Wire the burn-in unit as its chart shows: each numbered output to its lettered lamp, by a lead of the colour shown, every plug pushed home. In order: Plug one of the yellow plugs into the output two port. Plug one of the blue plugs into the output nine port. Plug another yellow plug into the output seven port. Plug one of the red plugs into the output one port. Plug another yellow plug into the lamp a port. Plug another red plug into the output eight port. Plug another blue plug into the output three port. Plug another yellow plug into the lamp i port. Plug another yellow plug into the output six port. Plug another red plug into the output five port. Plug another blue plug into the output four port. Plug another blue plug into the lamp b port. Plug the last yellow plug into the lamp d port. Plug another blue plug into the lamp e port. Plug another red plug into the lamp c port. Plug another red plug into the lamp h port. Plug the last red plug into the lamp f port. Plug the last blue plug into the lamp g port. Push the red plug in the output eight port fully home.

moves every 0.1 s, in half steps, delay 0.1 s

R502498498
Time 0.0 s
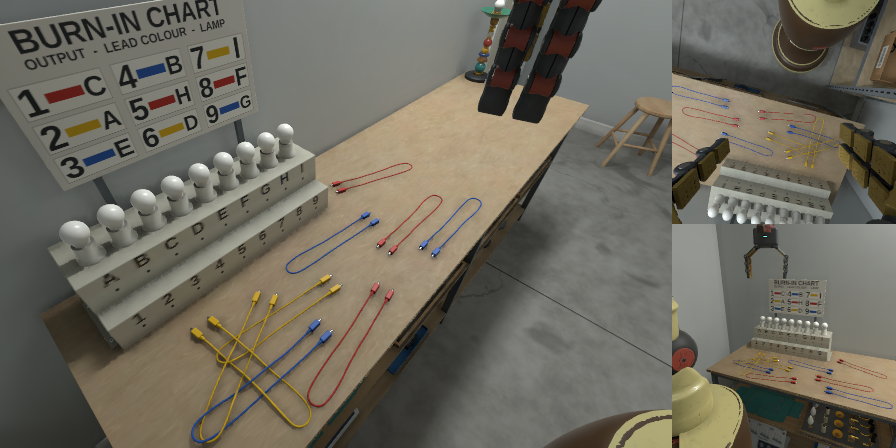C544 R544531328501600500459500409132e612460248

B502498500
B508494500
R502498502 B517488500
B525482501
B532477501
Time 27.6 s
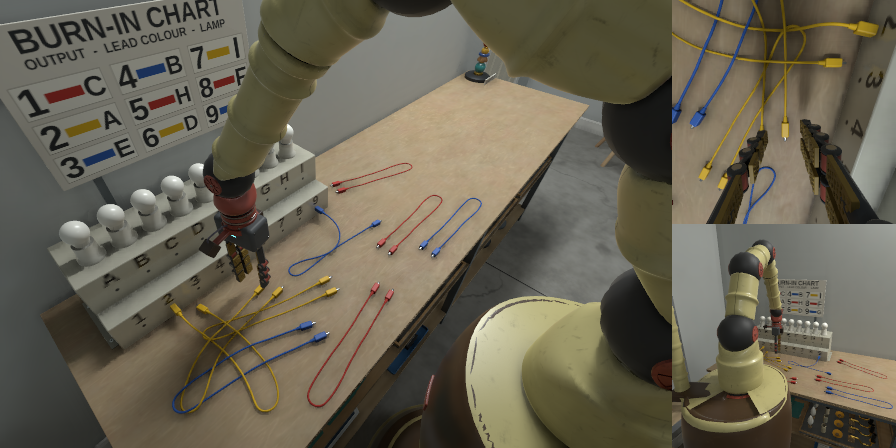C544 R460654362500600501412500548044e520503329

hold
hold
R502498500500500500500
R500498500500500500478
R500508502500502500500
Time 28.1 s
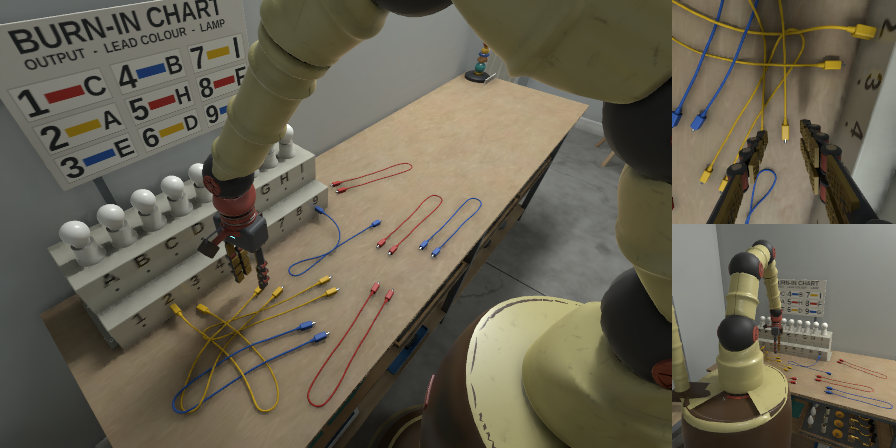C544 R460654362500600500412500548044e520503329

R502520504
R504534504500504500500
R502540504500506500500
R502542504
R502538502
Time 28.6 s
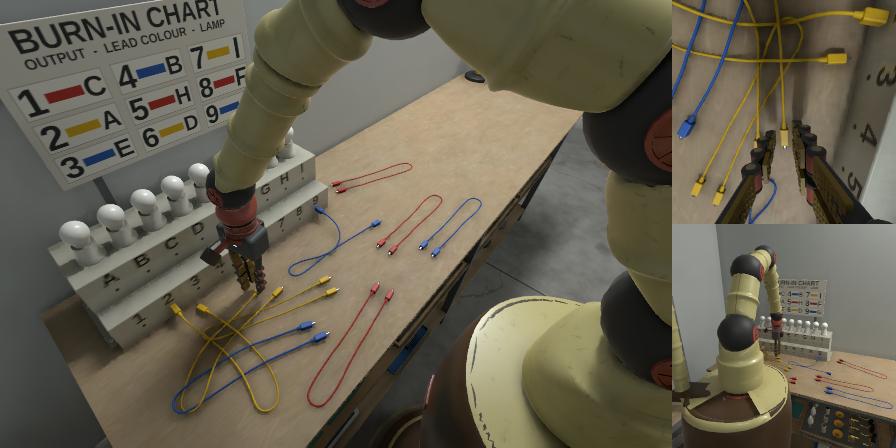C544 R460662363501600500414501551022e517508331

R504532500
R502522500
R502510500
hold
hold
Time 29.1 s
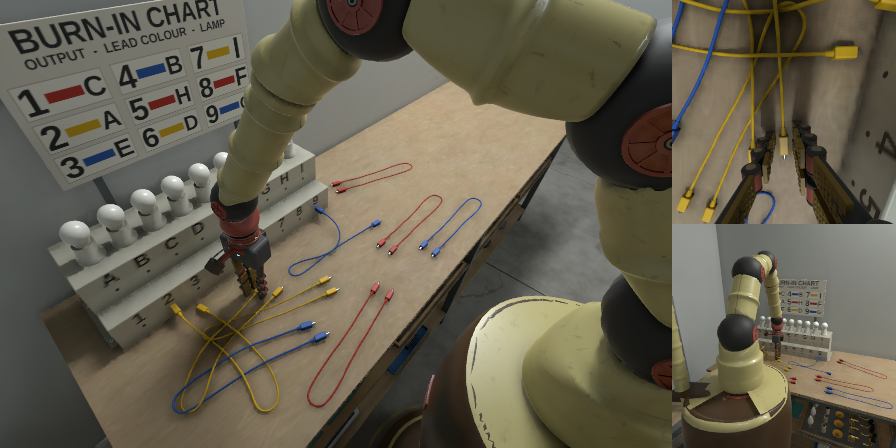C544 R460668364500600500414500551022e514513333

R502504500500500500490
R502504500500500502490
R502504498500500502490
hold
hold
hold
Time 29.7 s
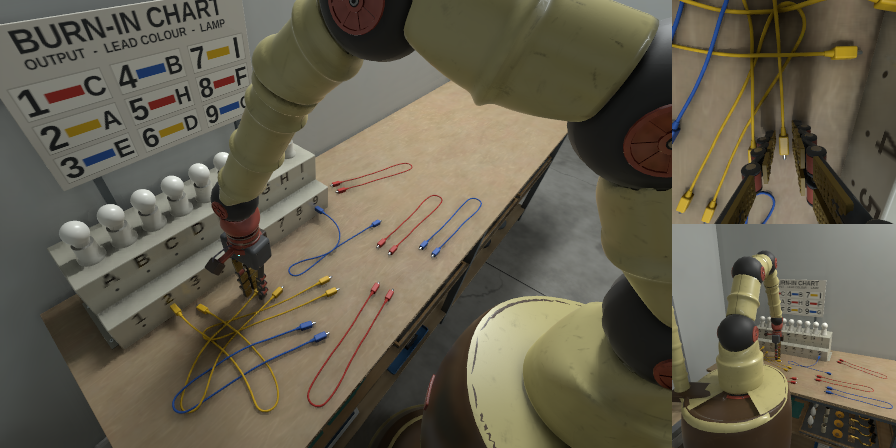C544 R460668364500600500414500551021e514513333

R500502500500500500483
hold
hold
hold
hold
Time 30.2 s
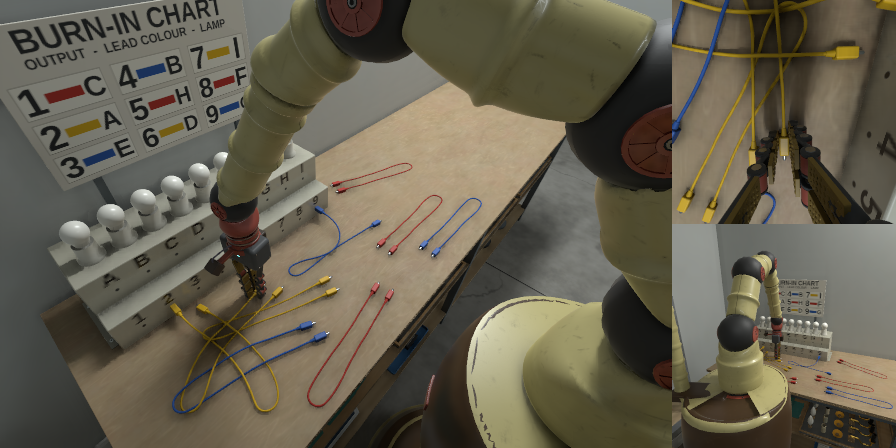C544 R460669363501600500414501551013e514513333

hold
hold
hold
hold
hold
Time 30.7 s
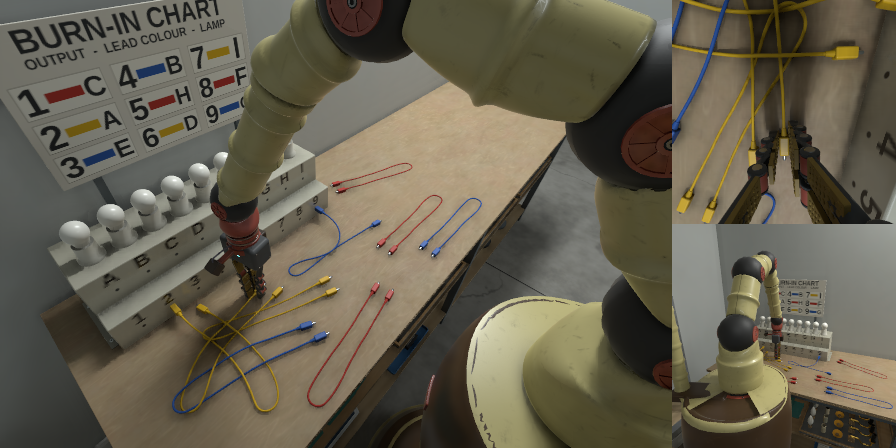C544 R460669363501600500414501551012e514513333

R502478500
R502452500500498502500
R504418504500480502500
R511402511500460500500
R522404530500442498500
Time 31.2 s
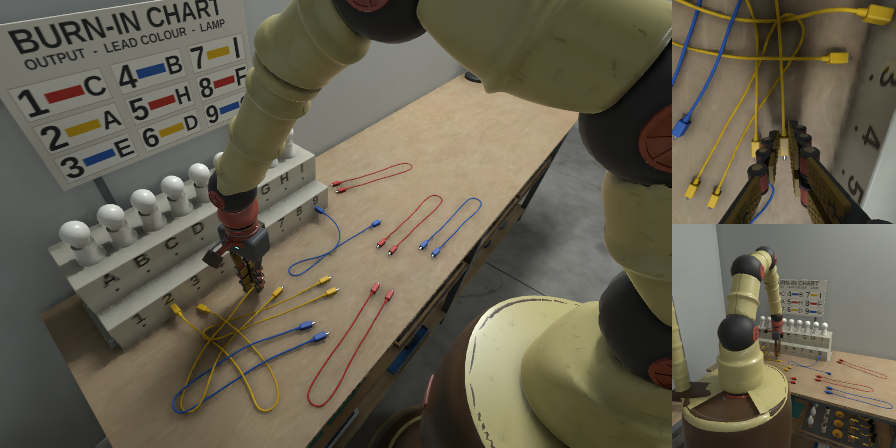C544 R460660364500600500411500546011e518507331

R536422551500430498500
R542448570500424498500
R548472576500422498500
R549490580500422498500
R549500580502422500500
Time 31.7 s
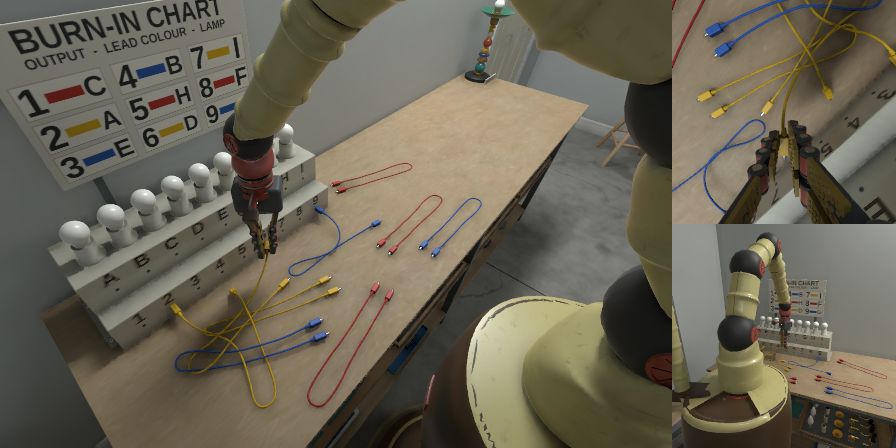C544 R469643377500600499401500486011e528498334

R547518584502424500500
R543538582502428500500
R527562564502444500500
R508574543504464500500
R498568520504482500500
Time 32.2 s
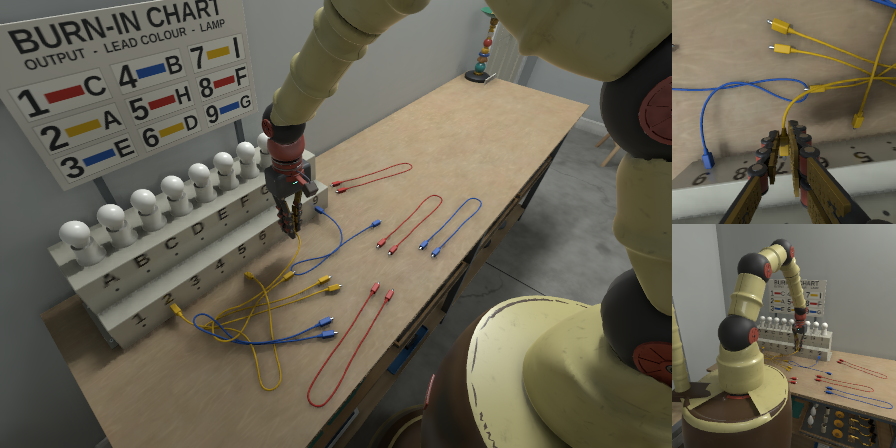C544 R479651398500600498429499429011e531505348

R495548508
R498522500
hold
hold
hold
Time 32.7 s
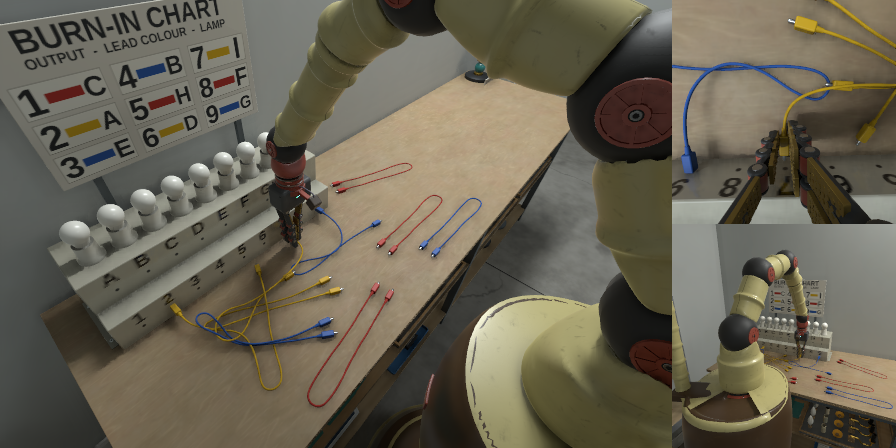C544 R479663401500600500435500424011e528513352

hold
hold
R498496498
R498496496
hold
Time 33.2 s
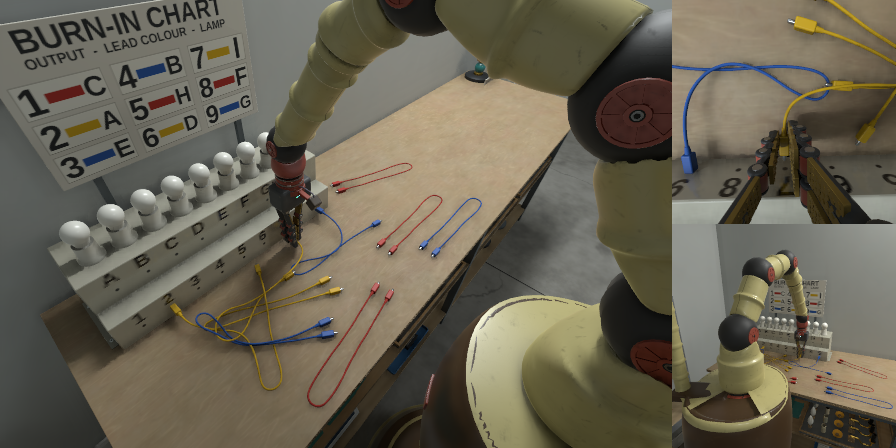C544 R479663401500600500435500424011e528513352

hold
hold
R500496500
R496496504
R493496507
R494496505500498498500
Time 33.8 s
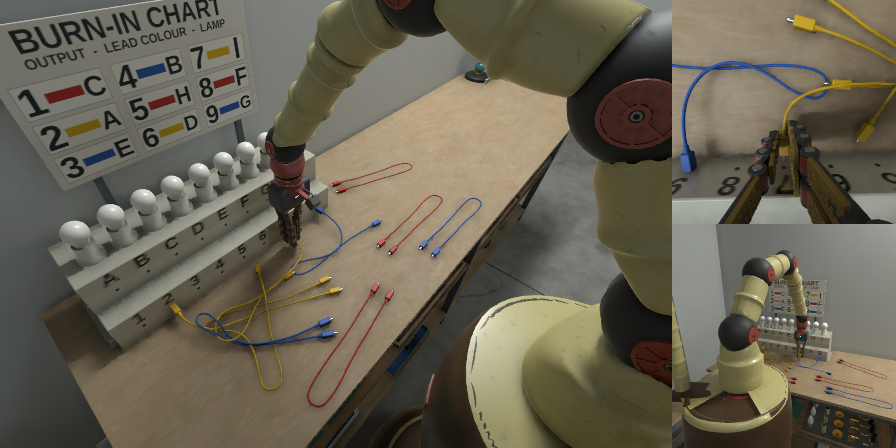C544 R478663402500600500435500424011e527513352

R496496504
R496496504502500500500
R494494505502500502500
R494494505
R492494505502500502500
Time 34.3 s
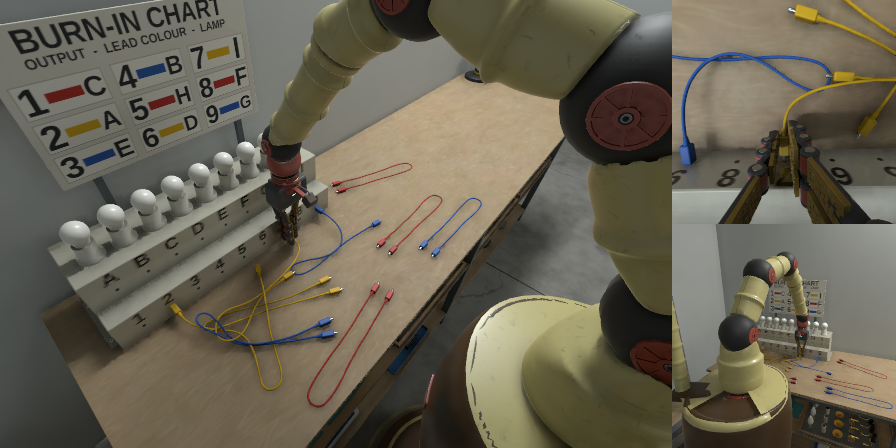C544 R476663403500600500435500424012e527514353

R489494509
R487494511504500502500
R485494513
R483492515504500504500
hold
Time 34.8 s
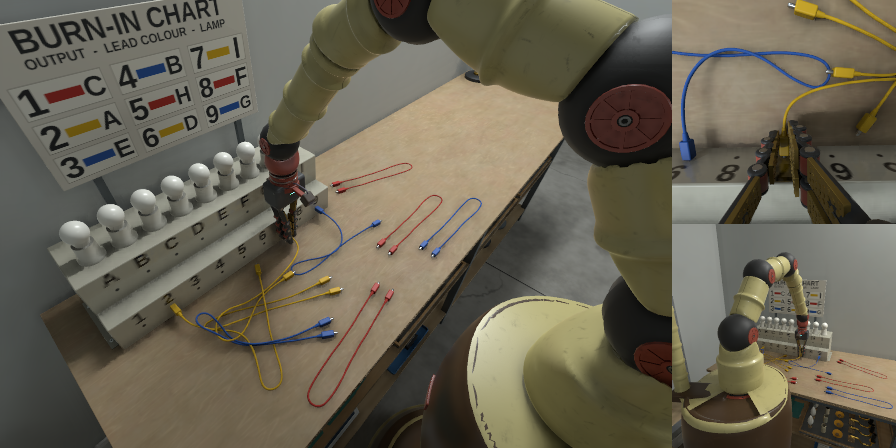C544 R475663404500600501435501424012e526515353

hold
R489494507
R498496502502500502500
R504498496500500500500
R506500495
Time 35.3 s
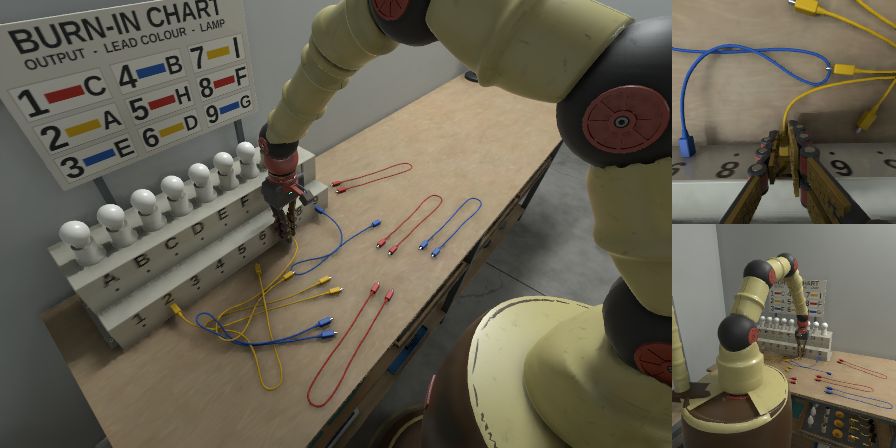C544 R475663405500600500436500424012e526516354

hold
hold
R502494498500500500500
hold
hold
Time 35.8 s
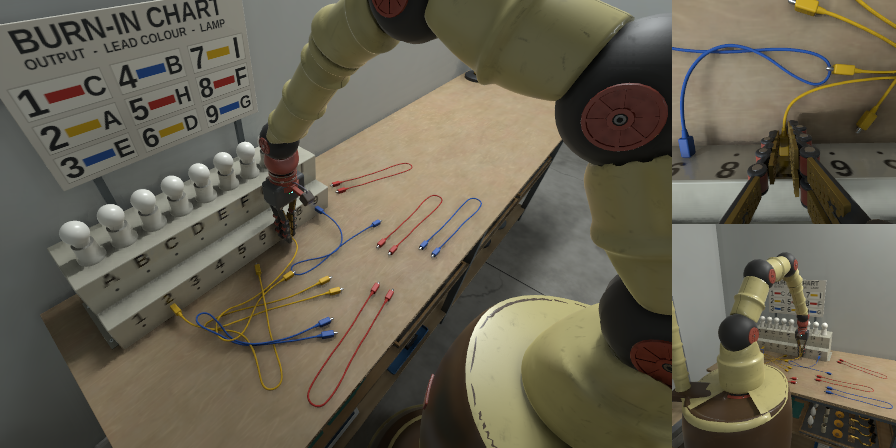C544 R475663405500600500436500423012e526515353

hold
R502496496502500500513
hold
hold
hold
hold
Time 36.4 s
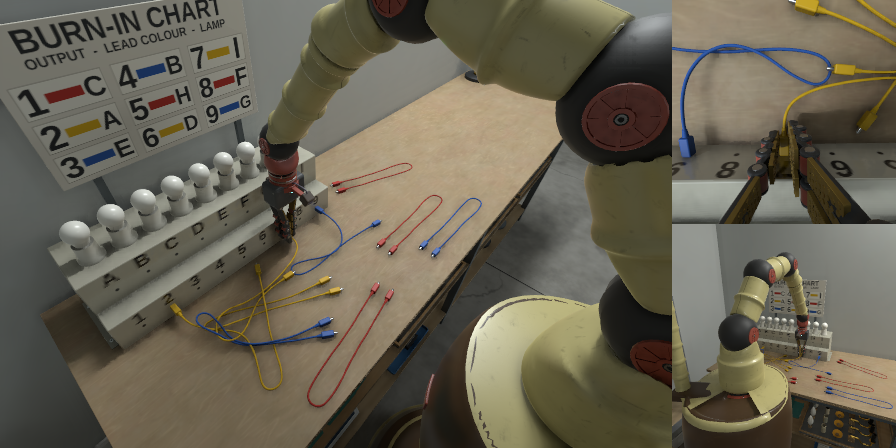C544 R475663405500600501436501423012e526515353

hold
hold
hold
hold
R504488496498500500500
R509476491
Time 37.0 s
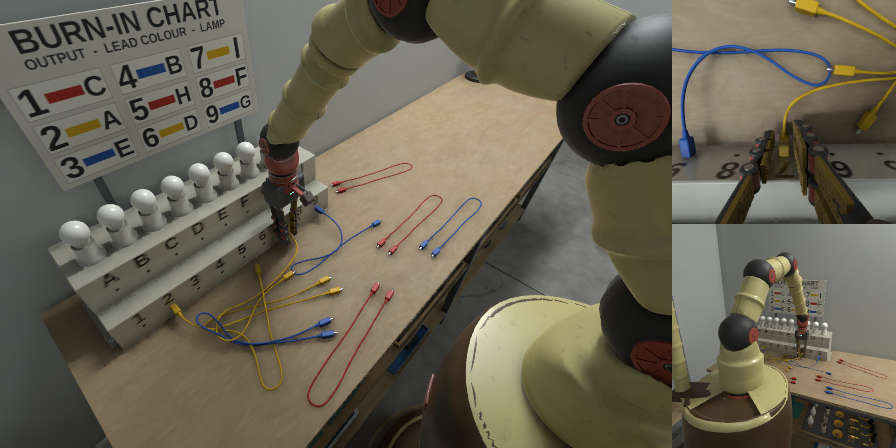C544 R475662405500600501436500423025e526515353

R515460487
R524450480500502500519
R545454466500516500500
R575470446500534500500
R596488432498554498500
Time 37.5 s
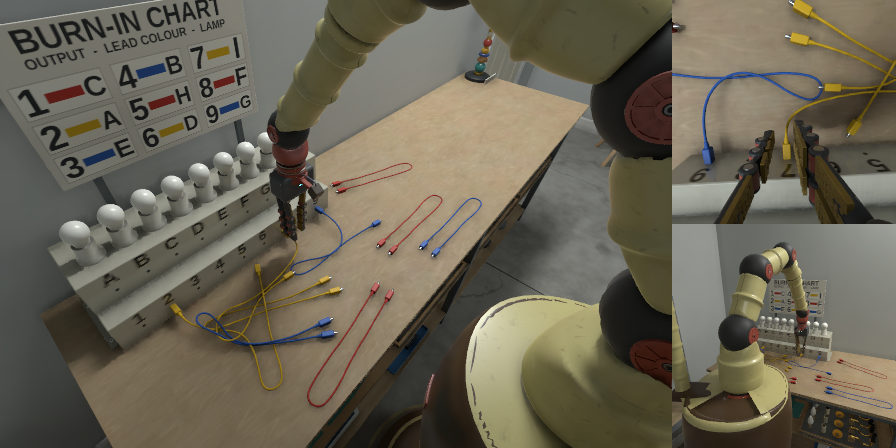C544 R483653399499600500430500429027e531506349

R602496428498566498500
R602502428498574500500
R602504428498578500500
R602504428498580498500
R602504428498580498500
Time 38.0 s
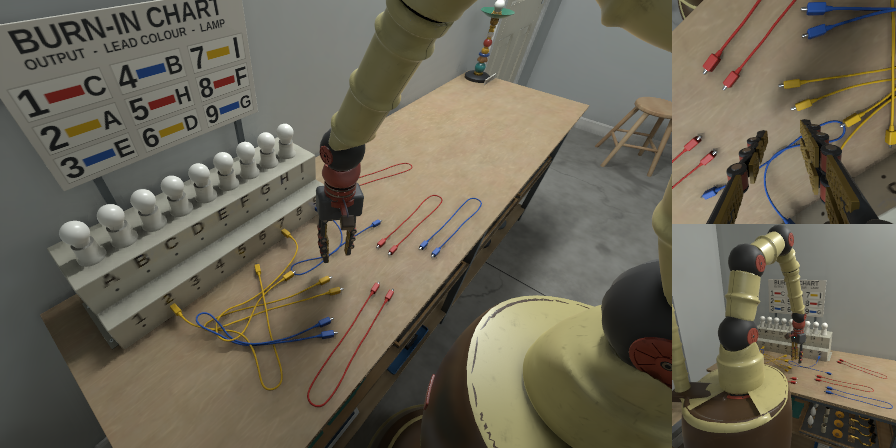C544 R509653380499600500401499485044e545494340

R600504428498574498500
R598504430498566498500
R583502441500552500500
R566500453500536500500
R541500471498520498500
